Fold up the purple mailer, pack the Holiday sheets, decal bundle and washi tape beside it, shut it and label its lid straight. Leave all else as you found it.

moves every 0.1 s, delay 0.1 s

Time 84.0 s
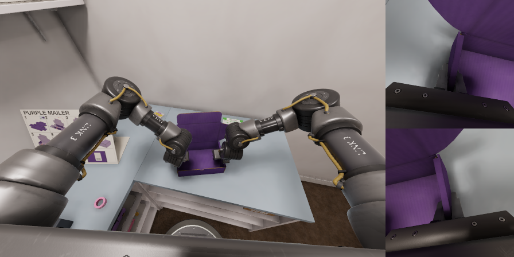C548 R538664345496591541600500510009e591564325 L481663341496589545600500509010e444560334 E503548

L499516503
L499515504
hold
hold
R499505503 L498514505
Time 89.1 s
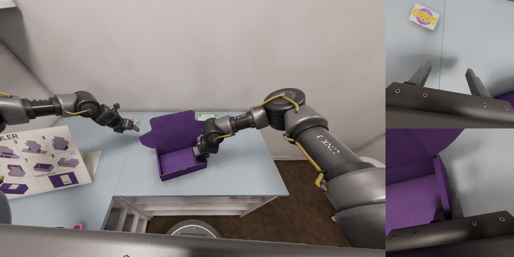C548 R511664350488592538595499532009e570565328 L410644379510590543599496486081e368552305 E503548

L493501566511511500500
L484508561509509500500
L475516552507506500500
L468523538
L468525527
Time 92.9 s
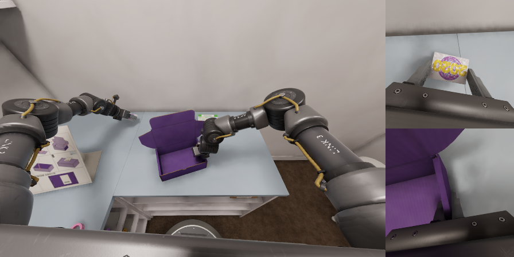C548 R510664350488592538595499532009e570565328 L393652413517582555595500470077e384567318 E503548

L503498497
L517488486
L531478473499499500500
L534475460496497500500e475469484
L530481450493494500500e478472484
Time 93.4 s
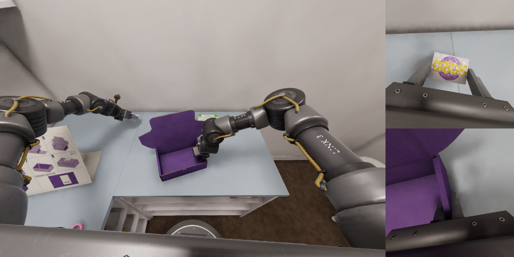C548 R511664350488592538595499532009e570565327 L400648408517582555596500471077e379562314 E503548

L520490443490490500500e481479485
Re500501500 L512498438487488500500e484485486
L508500436486486500500e488488488
L507502435486485501500e491491490
L506501436487485501500e495491495
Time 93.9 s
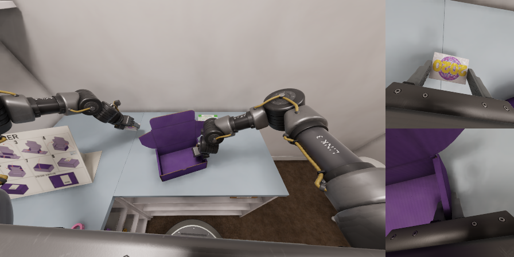C548 R510664350488592538595499532009e570565328 L410643379508590543599496488077e369552307 E503548

L506501436487485502500e497491496
L504502434487484502500e499492498
R498501502 L503501434487483501500
R487501508502498500500 L500501434488483499500
R474501516502496500500 L498502435488483498500
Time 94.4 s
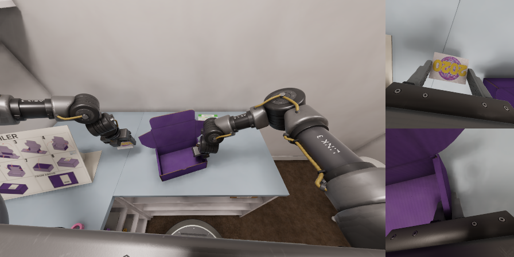C548 R510664350488592538595499532009e570565328 L413643346498597524599498516077e367547304 E503548

R467501520501496500500 L496503439489484498500
R465501520501496500500 L496503447490485498500e493500491
R466501520501496500500 L498502467493491499500
R467501520502496501500 L500500487496496499500
R467501519502495501500
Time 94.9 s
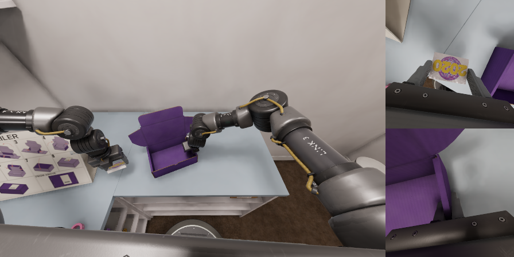C548 R495664359485592537592499539009e557567327 L412644319497600508592500540077e362548298 E503548

R466501519502495501500
R469501518502496501500
R474501515502497501500
R484501509
hold
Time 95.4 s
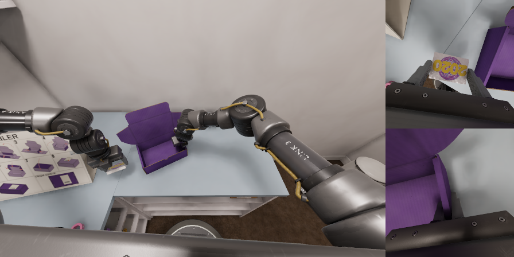C548 R480664367482592535588499547009e542569324 L412644318497600506591500541077e362548298 E503548

hold
hold
hold
hold
L499500500
hold
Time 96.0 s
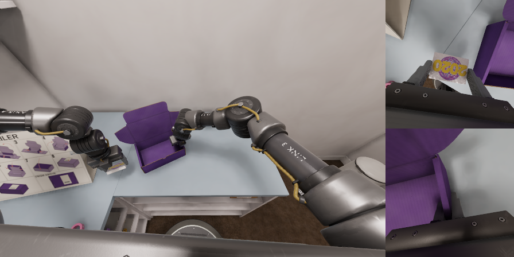C548 R478664368482592535588499547009e540569323 L412644318497600506591500541077e362548298 E503548

hold
L500500500
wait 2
R501502502
R502502502 L501500501 B500500501
B500500503
R503502502502501500500 L502500502500501500500 B500500505
R503502502 L502500502 B500500507
R504502501 L503500503500501500500 B500500509
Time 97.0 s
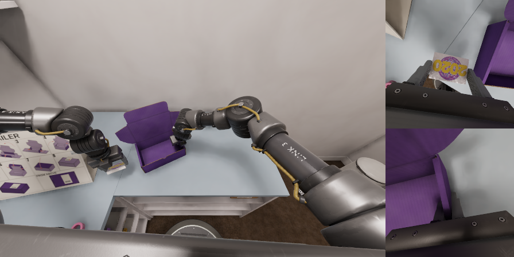C548 R479664368482592535588499547009e540569324 L412644318497600506591500541077e362548298 E503548

R505502501502502501500 L504500504500501500500 B500500511
R508502502 L506500505500502500500 B500500512
R510502502502503501500 L507500506 B500500514
R512502502502503501500 L508500507500502500500 B500500515
R513502502501503501500 L509500508500503500500 B500500517
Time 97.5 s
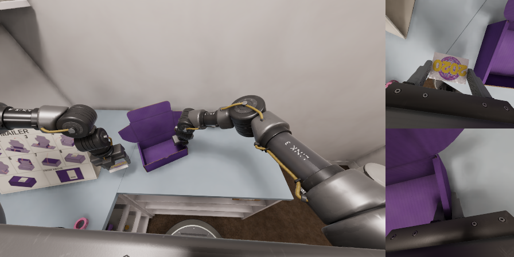C548 R482664369483592536589499545009e544569325 L414644320497600506592500539077e364548301 E503548

R515502503501504500500 L510500509500503500500 B500500518
R516502502502504500500 L512500509500503500500 B500500519
R519502502502504500500 L513500510500503500500 B500500520
R520502502502504501500 L514500510500504500500 B500500521
R521502501502504501500 L515499511500504500500 B500500522
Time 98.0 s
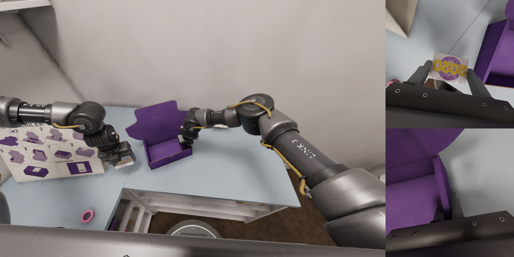C548 R490664369485592537592499539009e550568326 L420644325498600506594500534077e370548306 E503548

R521502501502504500500 L516499511501504500500 B500500523
R522502501502505500500 L516500512501504500500 B500500524
R523502501502505500500 L517500512500505500500 B500500525
R525502501502505500500 L519500512500505500500 B500500525
R526502500502506500500 L520500512500505500500e519496514 B500500526
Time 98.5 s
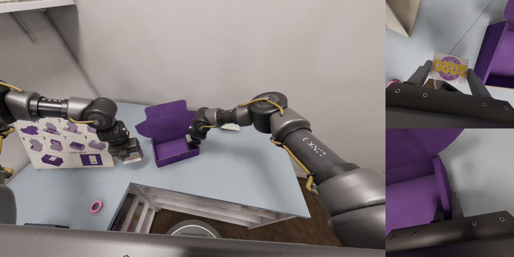C548 R502664370488592538594499533009e560568327 L428644330498600507597500526077e377547313 E503548

R526502500502506500500 L520500512500505500500 B500500525
R526502499502506500500 L520500512500505500500 B500500526
R527502499502506500500 L520500511500505500500 B500500526
R527502498502506500500 L521500511500505500500 B500500527
R527502498502506500500 L521500511500505499500 B500500526
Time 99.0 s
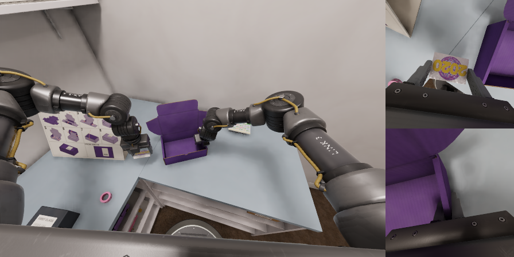C548 R515664369491592539597499524009e571567327 L438644336498600507598500518077e387546320 E503548

R527502497502506500500 L522500511500505499500 B500500525
R528502497502506500500 L522500510500505500500 B500500525
R528502496502505500500 L523500509500505500500 B500500525
R527502496502505500500e519496497 L522500509500505500500 B500500524
R527502495501505500500e519498496 L521500509500505500500 B500500522
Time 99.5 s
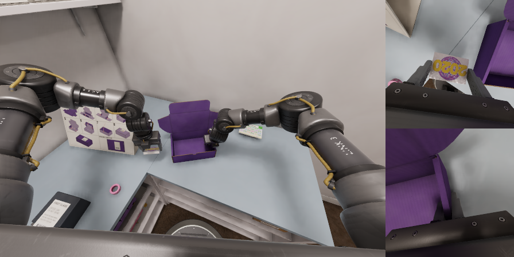C548 R529664367495592540599499515009e583566326 L450644342499600507600500509077e397547326 E503548

R527502495501505500500e520500495 L521500508501505500500 B500500522
R526502494501505499500 L521500507501505500500 B500500521
R525502494502504499500 L520499506500505500500 B500500520
R524502494502504499500 L519499506500504500500 B500500519
R523502494502504499500 L518500505500504500500 B500500518
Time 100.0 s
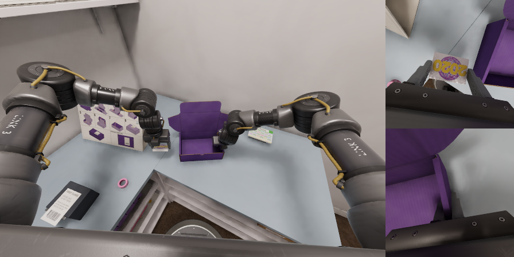C548 R541664364498592540600500506009e592565324 L460644346500600507600500500077e407547329 E503548

R521502494501503499500 L517500505500504500500 B500500516
R521502494501503499500 L516500505500503500500 B500500514
R519502495502503500500 L516500504500503500500e516497503 B500500513
R518502495502503500500 L514500503500503500500 B500500512
R515502496502502499500e509497497 L513499503500503500500 B500500510
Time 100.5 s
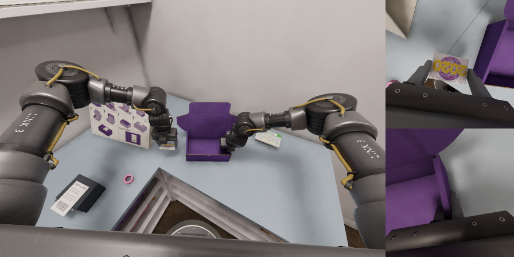C548 R551664361500592540600500499009e600564321 L469644348500600507600500493077e416547332 E503548

R514502496502502499500e507496497 L511499503500502500500 B500500509
R512502496501502499500e506499497 L510500502500502500500 B500500507
R511502496e507503496 L508501501500502500500 B500500505
R509502497501501499500 L508500501
R508502498 L506499501500501500500 B500500501
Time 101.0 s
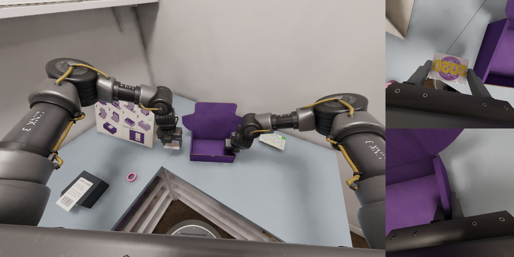C548 R557664359502592540600500495009e605564320 L474644349501600507599500489077e421547333 E503548

R506502498 L504499501500501500500
R505502499 L503500501
R504502499502501499500
hold
hold
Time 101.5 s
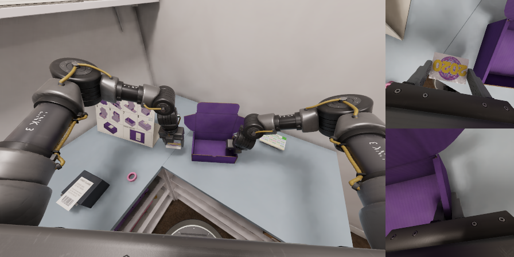C548 R559664358503592540600499494009e606564319 L476644350501600507599500488077e423547333 E503548

hold
R500499500504499500531
R500497500508499500500
hold
R500496499
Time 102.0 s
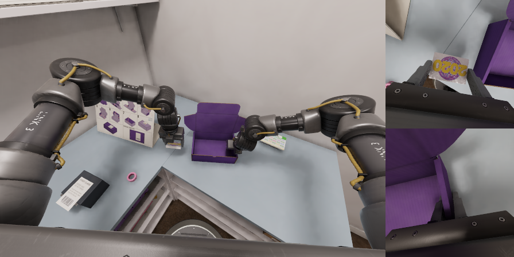C548 R559663358503589545600500494023e607564318 L476644350501600507599500488077e423547333 E503548

R500476499
R501453498502499500500
R510444496499495498500
R523451496495490495500e522458487
R541470504491483492500e530467480
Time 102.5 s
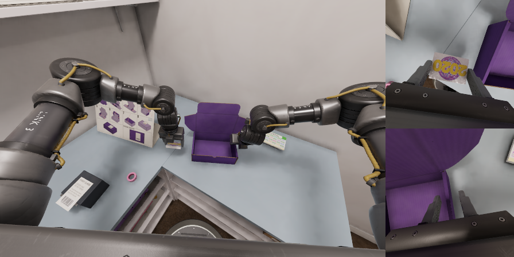C548 R561646356502589545600498499040e611554317 L476644350501600507599500488077e423547333 E503548

R554488513488477491540
R561498518486474491540
R562498519486473492540
R561497517486472493540
R561496517487472494540
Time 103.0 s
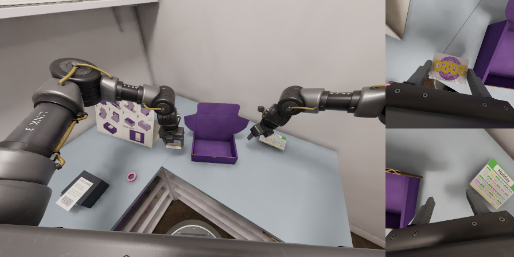C548 R589641363501597525591488541077e624544307 L476644349501600507599500488077e422547333 E503548

R561497517487472496500e495500504
R560499517487472497500e488512511
R555508516488474498500e479523519
R547520513490478499500e467530525
R529531508494485499500e469537522
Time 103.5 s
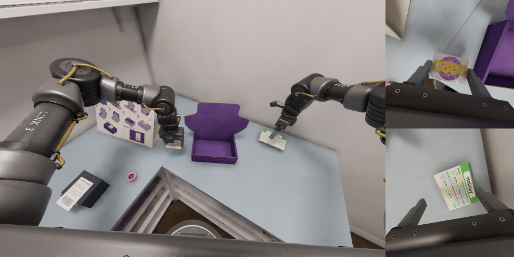C548 R619642372499600503561498579110e621547311 L476644350501600507599500488077e423547333 E503548

R512539504e478540512
R502532500
hold
R500502500
hold
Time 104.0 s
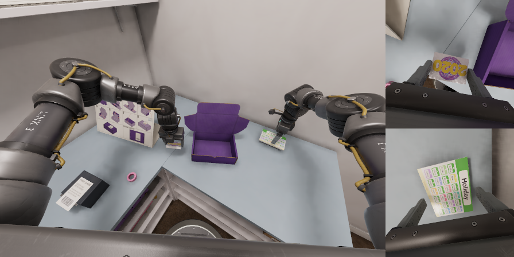C548 R624655374500600500553500585110e610562317 L476644350501600507599500488077e423547333 E503548

hold
hold
hold
hold
R500499499
hold
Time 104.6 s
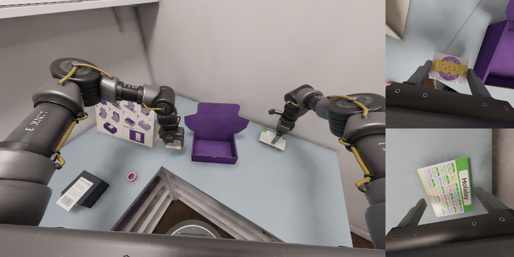C548 R624655373500600500553500585110e611562317 L476644350501600507599500488077e423547333 E503548

hold
hold
R499501496505500496500
R498502494509500493500
R498508495509500495500
R498516498
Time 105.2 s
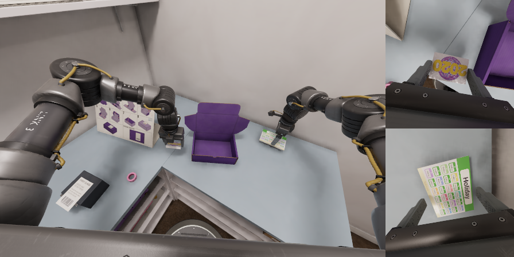C548 R624655372505600506553492584110e619559312 L476644349501600507599500488077e423547332 E503548

R501516503
R502509506498500501500
R502505505495500503500
R501504501494500504500
R500505499494500504500
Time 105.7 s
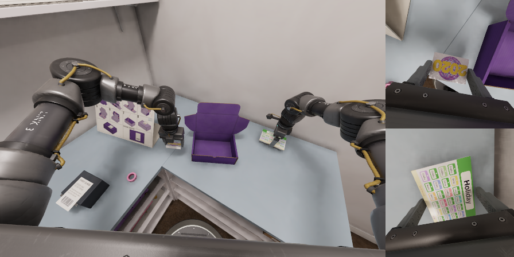C548 R624661373505600506553492584110e617564313 L476644349501600507599500488077e423547333 E503548

R499505499495500503500
hold
hold
hold
R501499499500500500460
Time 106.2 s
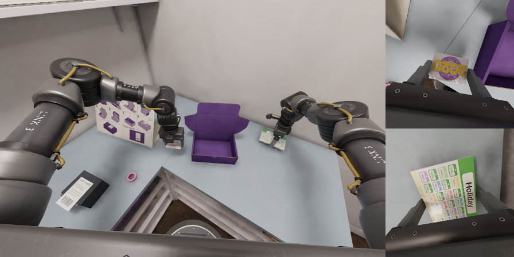C548 R624663373500600500553500585110e608568317 L476644349501600507599500488077e423547333 E503548

R500499499500500500460
R500500500500500500460
R500500500500500500490
R500494500500500500490
R500484500500500500490
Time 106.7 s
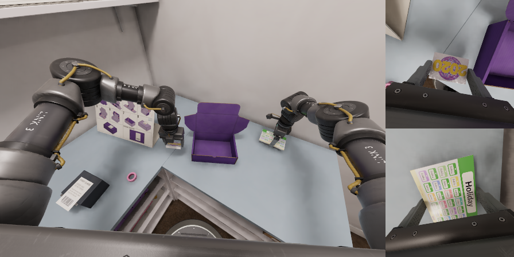C548 R624663373500600500553500585106e608568317 L476644350501600507599500488077e423547333 E503548

R500475500
R500471499
R499477499
R499488500
hold
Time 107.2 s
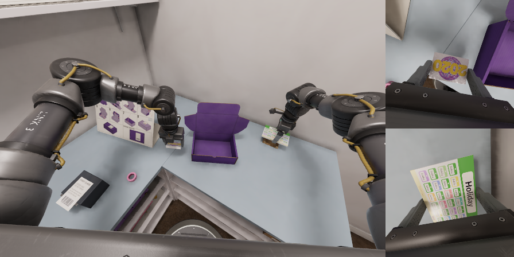C548 R624652373500600500553500585106e613560316 L476644350501600507599500488077e423547333 E503548

hold
R500500500
hold
hold
hold
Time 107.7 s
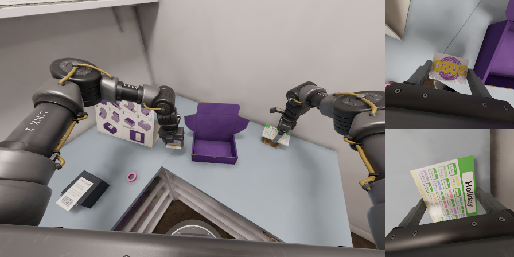C548 R624651373500600500553500585106e612559316 L476644350501600507599500488077e423547333 E503548

R493479494500497500500
R483462485500493500500
R469466472501492500500
R457486460500492500500
R450498456499492500500
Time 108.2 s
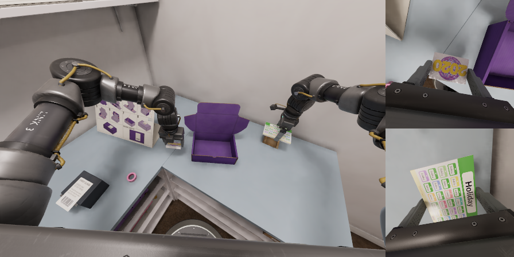C548 R618641367500600500547500588106e622549310 L476644349501600507599500488077e423547333 E503548

R450500457499492501500
R449501457499492501500
R447500459499492501500
R442500471499492500500
R438500486500492500500e470499524
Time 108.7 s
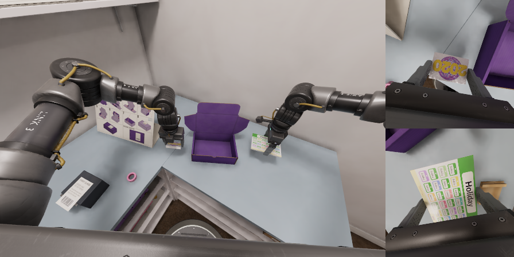C548 R592641345500600500534499594106e629548304 L476644349501600507599500488077e423547333 E503548

R434501501500492500500e459499531
R434501511499492501500e452500532
R434500514499492501500e445497531
R434501514500492500500e438492529
R435500514501492500500e438492524
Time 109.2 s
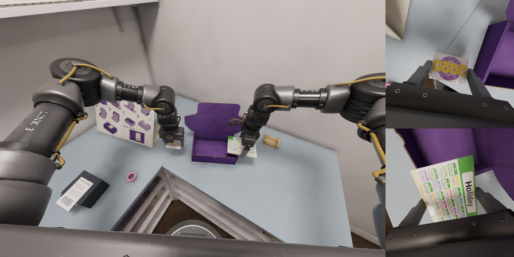C548 R560641345500600499520501598106e608547318 L476644349501600507599500488077e423547333 E503548

R437502514501493500500e442499518
R448516516500494500500
R464532518500495500500
R481545514
R494552507e487542500
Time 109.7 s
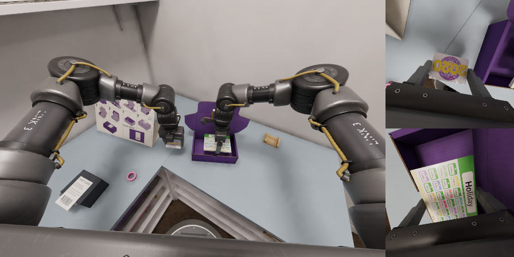C548 R532646353501600499508501600106e579549327 L476643349501600507599500488077e423546333 E503548

R502544503
R502531501501500501510
R502516500
hold
hold
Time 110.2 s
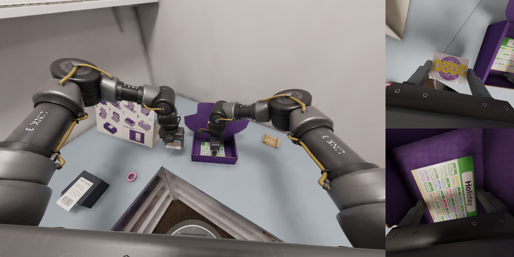C548 R530666355500600500507500600110e574565327 L476644350501600507599500488077e423547333 E503548

hold
hold
hold
R501478499
R501455498
R500442495
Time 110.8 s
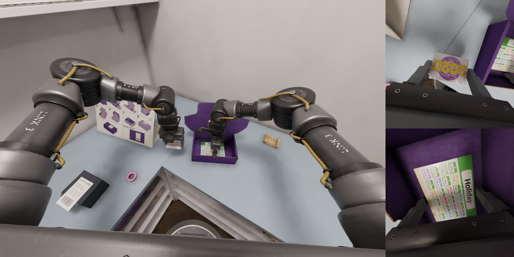C548 R530661355500600500508500600110e575564327 L476644349501600507599500488077e423547333 E503548

R503445489 L502497500501500500500
R518454486 L508488503508499499500
R535463487500500500460 L519480508515499499500
R547472487499500500460e543467486 L538483513518499499500
R552476488499500500460e542468483 L554492515517499499500
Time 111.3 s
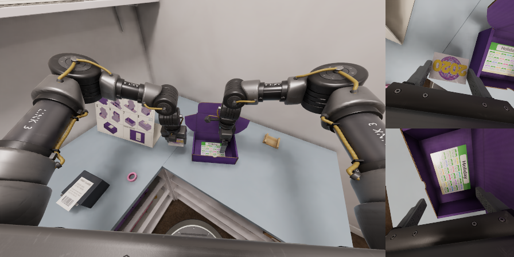C548 R540637350500600501507499600110e588546325 L481639352502598520599500489077e425544333 E503548

R553477489 L562498518517498498500
R552478492 L562499518517498498500
R551478499 L562499518517499498500
R551478506 L559501517517499498500
R551479513500500499460 L548517514514499498500
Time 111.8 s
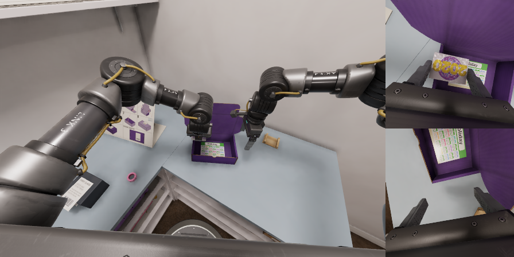C548 R566626347500600500507500600096e610534315 L512638361503588547600501491077e454546332 E503548

R549480519500500499460 L533535509509499498500
R548480522500500499470 L516548505505500499500e518544493
R547480524 L504550503e505547495
R547480523 L498541501e497539497
R545481521 L498529500500500499517e496530497
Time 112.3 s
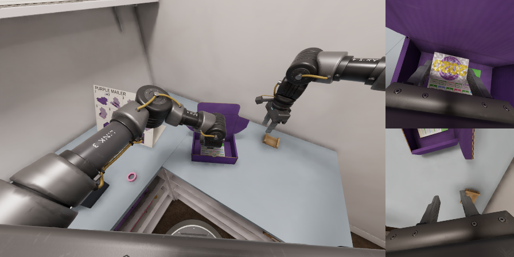C548 R591615357500600500507500600044e621529307 L523657364504582557600501493077e469563327 E503548

R528488512500500500500 L499515499e497517498
R511495505 L499506499500500500500e496508500
hold
hold
hold
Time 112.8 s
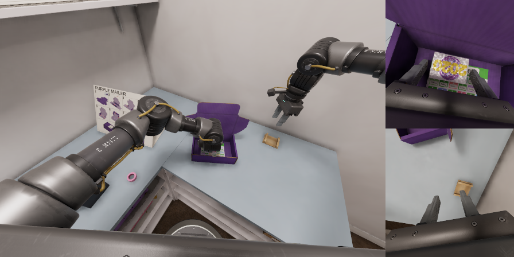C548 R601611362500600500507500600044e621527306 L523662364504582557600500493094e468572327 E503548

R500500499
hold
hold
hold
hold
hold
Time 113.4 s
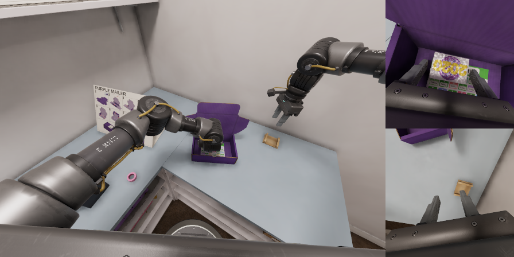C548 R601611362500600500507500600044e621527306 L523662365504582557600500493094e468572327 E503548

hold
hold
L499472497
L496447493500501500500
L485441486498504502500
L470457478496509504500e472455512
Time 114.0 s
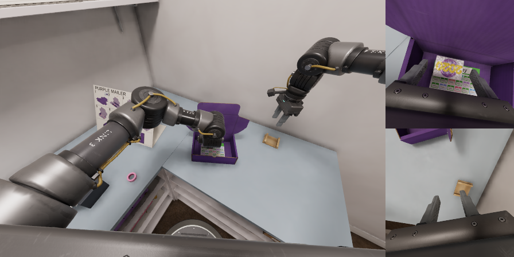C548 R601611361500600500507500600044e621527306 L522649362505582557600500491094e466565328 E503548

L454473474495514505500e457457511
L442487473493518506500e441467510
L436494473492520507500
L435494473493521506478
L436494472493521505500
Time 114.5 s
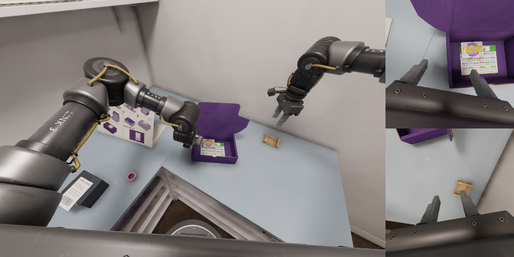C548 R601611361500600500507500600044e621526306 L497638349512588546593507463094e442547333 E503548

L437494471493521505500
L437496471494522504500
L437499471494522503500e415500474
L436503472495522502500
L437506472495522502500
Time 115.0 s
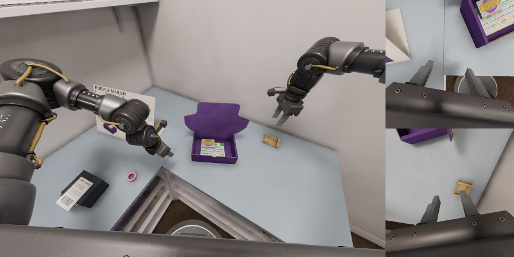C548 R601611362500600500507500600044e621527306 L465636335520593531572508431072e401545327 E503548

L437509471496522501500
L438508472496522500500
L438508472497522499500
L439510472497522499500e445509429
L444518474497522498500e459508437
